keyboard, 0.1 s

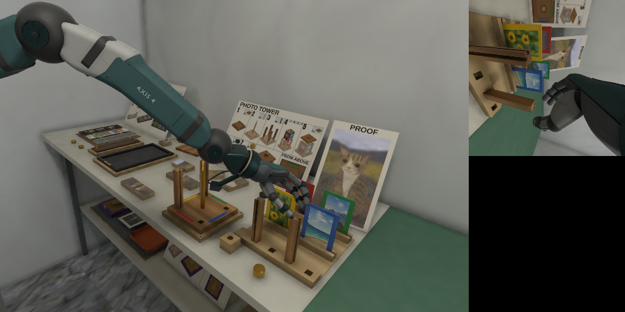R 159 362 570, 60 64 -48, 65 -4 76, 39, tips 15 20 124, 21 74 125, 4 74 125. Base. Camera 535, 2 39 92, 100 -5 0

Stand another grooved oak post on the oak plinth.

> f9
